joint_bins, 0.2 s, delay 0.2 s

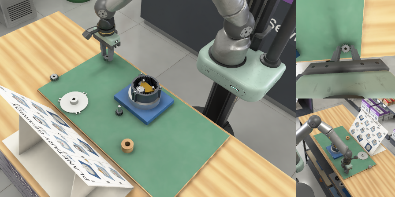R joints 27 35 -20 103 16 45 -55, 420 -348 37, 0 0 -100, -1 -100 0, 32. Torso joints 502. Camera 1027 360 866, -51 -40 -76, -68 73 8

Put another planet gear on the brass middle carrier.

116 112 124 132 122 139 145 1 128
